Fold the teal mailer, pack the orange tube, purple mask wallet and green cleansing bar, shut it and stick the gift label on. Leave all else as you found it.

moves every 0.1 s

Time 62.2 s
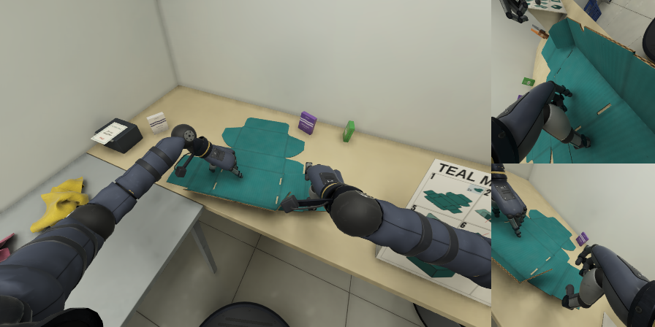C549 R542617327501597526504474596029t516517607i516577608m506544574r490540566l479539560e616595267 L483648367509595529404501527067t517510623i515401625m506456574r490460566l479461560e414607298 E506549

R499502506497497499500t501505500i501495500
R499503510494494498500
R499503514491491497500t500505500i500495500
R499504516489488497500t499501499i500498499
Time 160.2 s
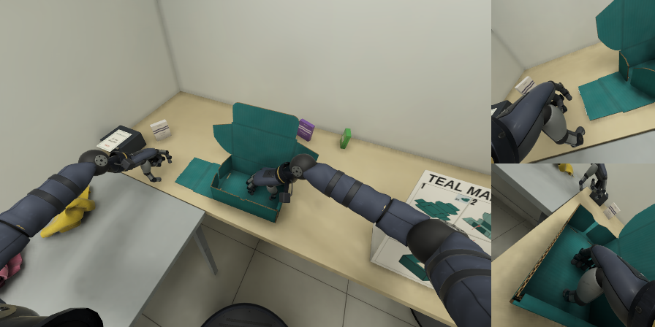C549 R514658349500600501409499541055t511512623i520583625m504583625r487583621l473585609e593602285 L426646368538592504468518407042t515492618i515415618m506456574r490460566l479461559e378596269 E506549

L504504501500502507500
L509507500501503512500t500495492i500505492
L512511499501504516500t501496495i501503496
L517517497501505517500t501494500i501506499m500500499r500500499
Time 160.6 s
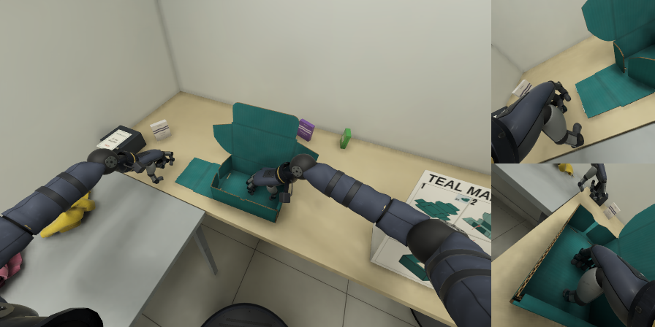C549 R514658349500600501409499541055t511512623i520583625m504583625r487583621l473585609e593602285 L428649367523597504462513409032t515486609i516421609m506456574r490460566l479461559e379595271 E506549

L520520496502505517500t501498498i501502499m500500501r500499500
L519519497502504513500t500494499i500505499m500500499r500500499
L514514499501503508500t500501498i500498499m500500501r500500501
L508509500
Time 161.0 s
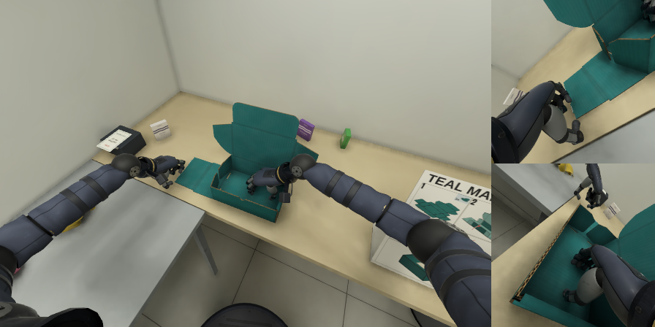C549 R514658349500600501409499541055t511512623i520583625m504583625r487583621l473585609e593602285 L435656365504600506454507411025t516481607i516426608m506456574r490460566l479461559e383599273 E506549

hold
L500502501i500499500
hold
hold
hold
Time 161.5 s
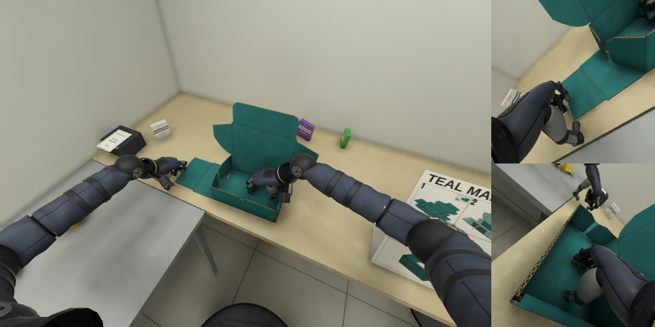C549 R514658349500600501409499541055t511512623i520583625m504583625r487583621l473585609e593602285 L435657365504600506454507412029t516483607i516423607m506456575r490460566l479461559e383600273 E506549

L501507503
L501513504500500501500
L502515505
L502514505
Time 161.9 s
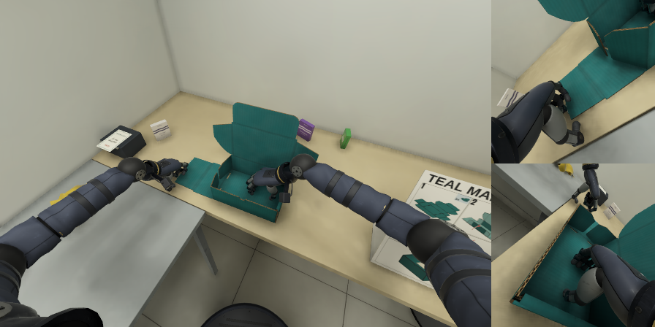C549 R514658349500600501409499541055t511512623i520583625m504583625r487583621l473585609e593602285 L436661366503600506454507412029t516483607i516423607m506456575r490460566l479461559e385602274 E506549

L501509504
L501504503
L502503505
L503502509
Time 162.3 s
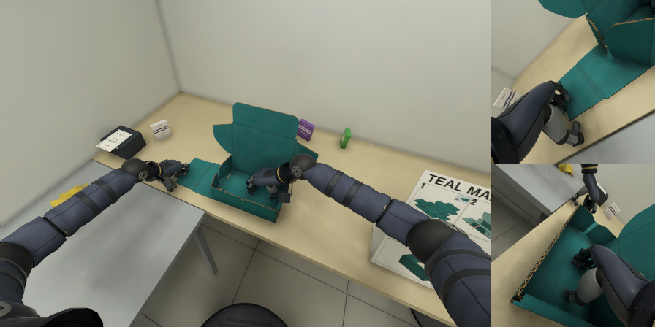C549 R514658349500600501409499541055t511513623i520583625m504583625r487583621l473585609e593602285 L436663368503600506454507412029t516483607i516423607m506456575r490460566l479461559e386603275 E506549

L504502511
L504502511
L503502507
hold
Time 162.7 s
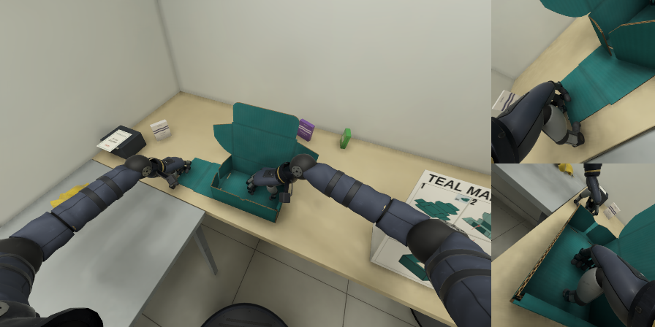C549 R514658349500600501409499541055t511513623i520583625m504583625r487583621l473585609e593602285 L437663371503600506454506412030t516484607i516423607m506456575r490460566l479461559e388604278 E506549

hold
L501500503
L502498503
L502496504t500498499
L501494504
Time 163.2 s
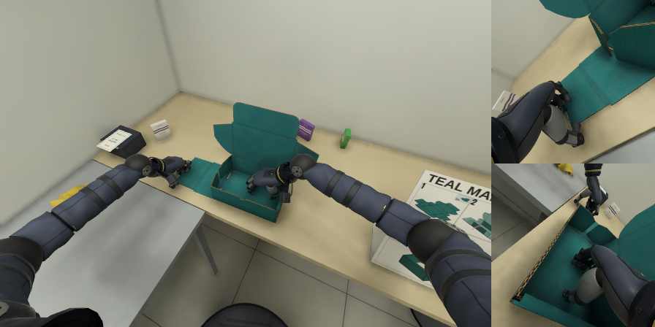C549 R514658349500600501409499541055t511512623i520583625m504583625r487583621l473585609e593602285 L438662371503600506454506412030t516485607i516423607m506456575r490460566l479461559e389603278 E506549

L501492503
L502492503501500499500
L503491503
L503489503502500499500
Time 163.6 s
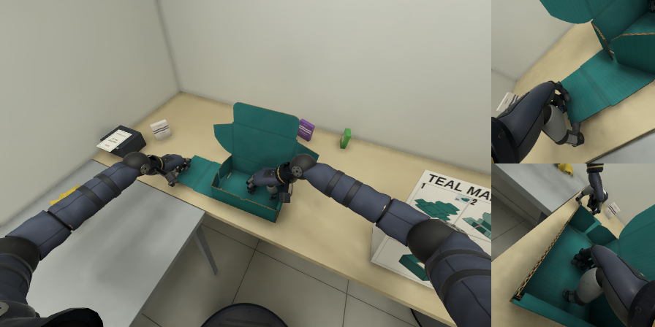C549 R514658349500600501409499541055t511512623i520583625m504582625r487583621l473585609e593602285 L438659371503600507454507412029t516484607i516423607m506456575r490460566l479461559e388602277 E506549

L503488503502500499500t500498499
L503489502502500499500
L504488502502500498500
L505486502503500498500
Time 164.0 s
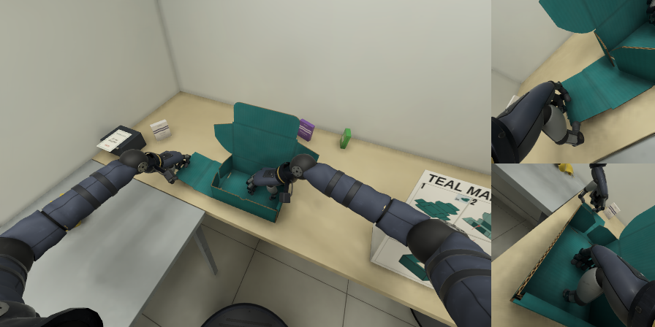C549 R514658349500600501409499541055t511512623i520583625m504582625r487583621l473585609e593602285 L439654371505599510454511412029t516483607i516423607m506456575r490460566l479461559e386601276 E506549

L506485502503500498500e494494499
L506485501503501498500
L507484501503502498500
L508484500502503499500t500501500
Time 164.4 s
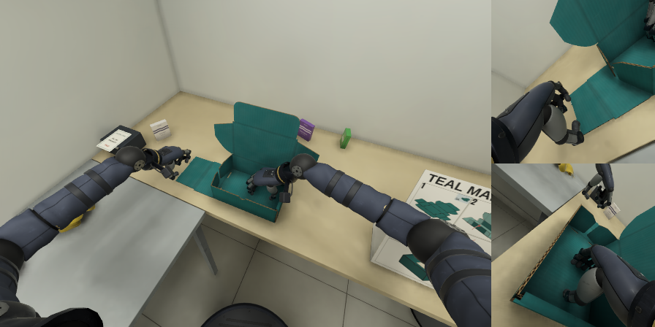C549 R514658349500600501409499541055t511512623i520583625m504582625r487583621l473585609e593602285 L441646370508599515453517413028t516482606i516423607m506456575r490460566l479461559e384599276 E506549

L509483498502504499500
L510482498502504499500
L511483497502504499500
L512485497502504498500
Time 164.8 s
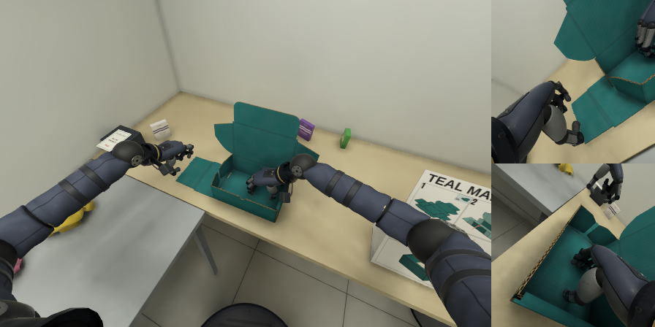C549 R514658349500600501409499541055t511512623i520583625m504582625r487583621l473585609e593602285 L446638369510598517448520417029t516483607i516423607m506456575r490460566l479461559e382597276 E506549

L513486496502504498500
L514486496502503499500
L515487496501503499500
L516488495501504498500
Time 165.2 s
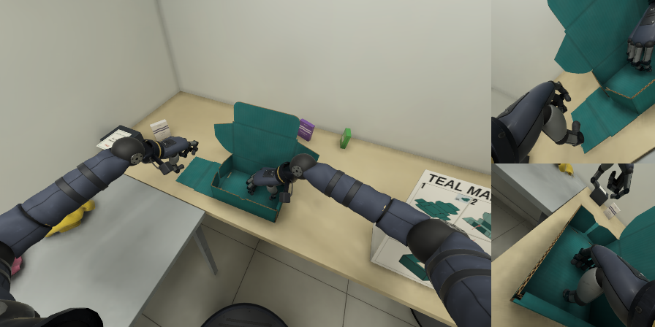C549 R514658349500600501409499541055t511512623i520583625m504582625r487583621l473585609e593602285 L451632367513597520445524420029t516483607i516423607m506456575r490460566l479461559e382596276 E506549

L516489495501504499500
L516490495500504500500
L518491495500504500500
L516493494500504499500
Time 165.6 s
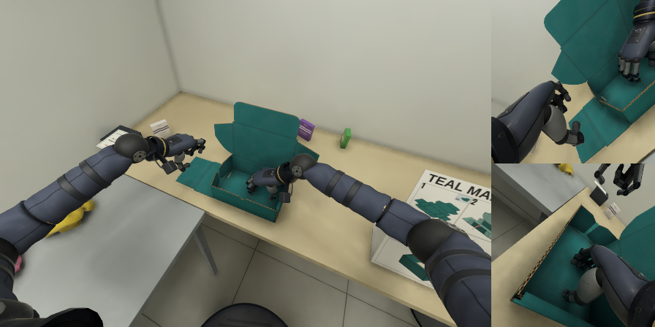C549 R514658349500600501409499541055t511512623i520583625m504582625r487583621l473585609e593602285 L459627363515597520440525424029t516483607i516423607m506456575r490460566l479461559e383596278 E506549

L503498491
L488503488499499500500t500496500i500504500
L478506487496500500500t501495500i501505500
L472508489492502499500
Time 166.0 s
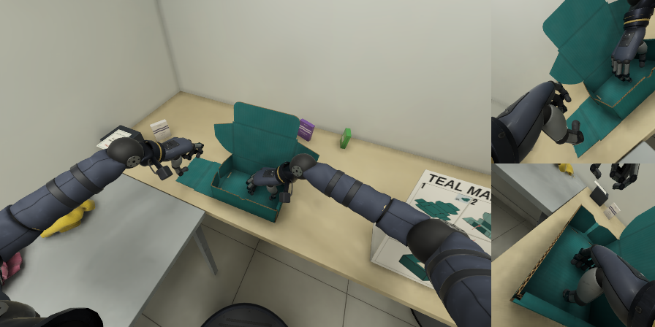C549 R514658349500600501409499541055t511512623i520583625m504582625r487583621l473585609e593602285 L455627358516597518439524424024t516480607i516426608m506456575r490460566l479461559e379593274 E506549

L465511497488501497500t500499500m500500499r500500499
L461513505486499495500t500493498i501508497m500500497r500500498l500500499
L461516516489493494500t500500499i500502500m500500499r500500499l500500501
L463518524493487494500t500498499i500504499l500500499
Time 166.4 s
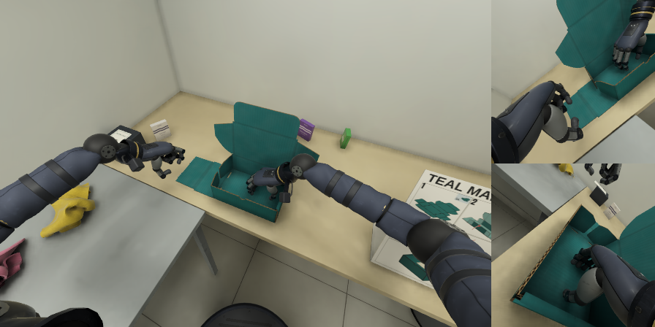C549 R514658349500600501409499541055t511512623i520583625m504582625r487583621l473585609e593602285 L440632358522597502443515419016t516475605i518432606m506456573r490460565l479461559e374587271 E506549

L468520525495485494500t500503504i499498504l500500501
L474519522497486494500t499508508i498491509m500500501
L483517515498490495500t498514510i498486510r500500501
L491513509499495497500t498513508i499487507
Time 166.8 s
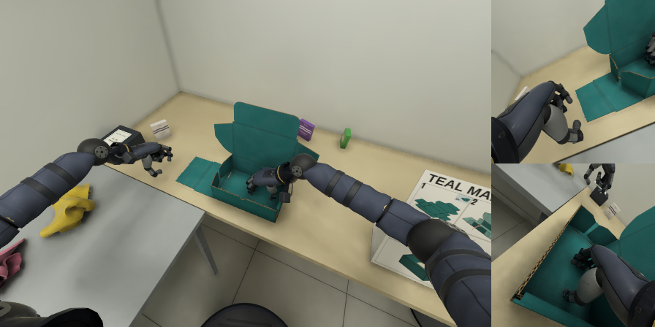C549 R514658349500600501409499541055t511512623i520583625m504582625r487583621l473585609e593602285 L429639367531595502461514409028t516483613i515423615m506457574r490460566l479461560e376590271 E506549

L495510506500497498500t498508504i500491503
L496510505500497497500t498504502
L497510503500498497500t499501501
L498509503500499498500t502501500
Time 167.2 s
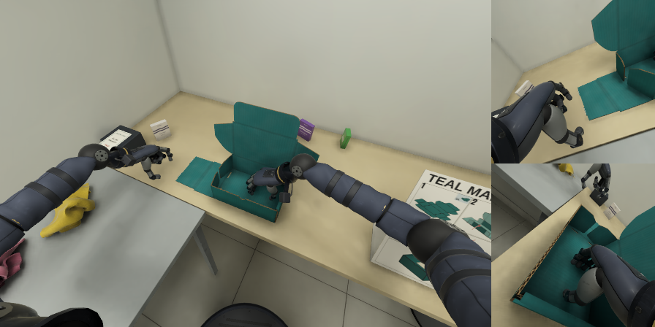C549 R514658349500600501409499541055t511512623i520583625m504582625r487583621l473585609e593602285 L427643368535594503465516408041t513492617i515414618m506456574r490460566l479461560e377593270 E506549

L499507503500499498500t502500500
L499506503
L499505503500499499500
L500505502500499499500
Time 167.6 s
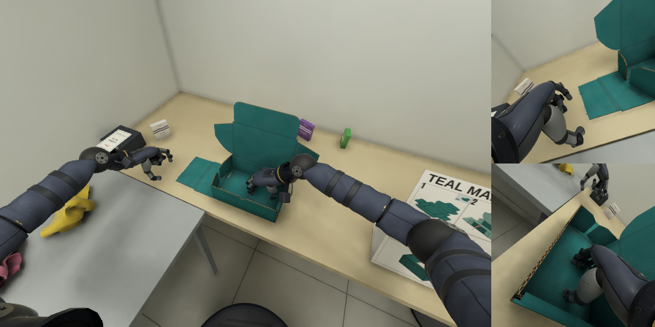C549 R514658349500600501409499541055t511512623i520583625m504582625r487583621l473585609e593602285 L426645369537593504467517407041t515492617i515414618m506456574r490460566l479461560e378594270 E506549

L500504502
hold
hold
hold
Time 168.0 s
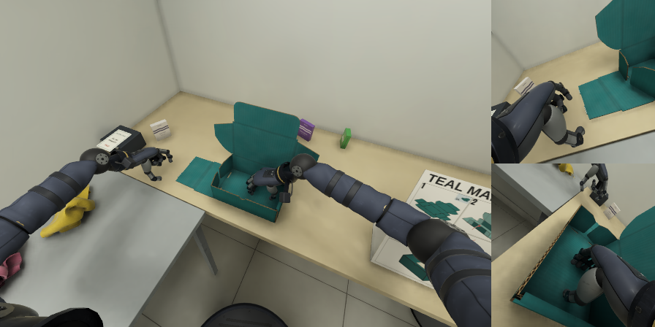C549 R514658349500600501409499541055t511512623i520583625m504582625r487583621l473585609e593602285 L426646369537593504467517407041t515492617i515414618m506456574r490460566l479461560e378595270 E506549

L503502501502501504500t500495492i500505492
L506506500504503509500
L515514499507505515500t500496493i500505493
L522521497509505518500t501496495i501504496
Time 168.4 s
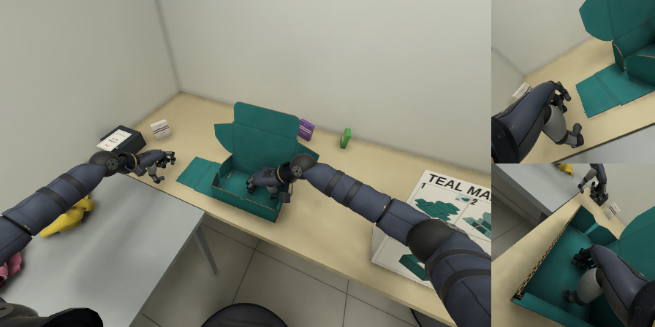C549 R514658349500600501409499541055t511512623i520583625m504582625r487583621l473585609e593602285 L428649368526596509461518410034t515487610i515420610m506456574r490460566l479461560e378595270 E506549

L524521496508505516500t500494500i500506499m500500499r500500499l500500499
L520518497505504512500t501498498i501502498m500500501r500499500l501500500
L511512499503502506500t501494499i501505499m500500499r500500499l500500499
L504505501t501501498i500498499m500500501r500500501l501500500
